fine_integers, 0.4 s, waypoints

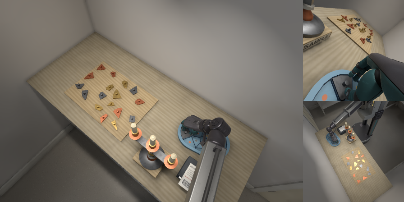R 655 377 56, 0 1 -100, -18 98 0, 25, tips 15 27 122, 23 67 123, 6 66 123, -9 31 78, -19 32 70. Base. Camera 287 259 971, 32 37 -87, 75 -66 1
65504,37671,5598,-2866,31231,76,2457,1478,2670,12205,2346,6696,12290,604,6558,12267,-900,3145,7782,-1851,3212,6979,0,0,0

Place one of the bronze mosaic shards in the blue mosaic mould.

66143,38656,20161,-1293,31389,-9,2012,1477,2997,12166,2349,6580,12263,604,6590,12268,-910,3117,7718,-1825,3242,7065,4,-11,0
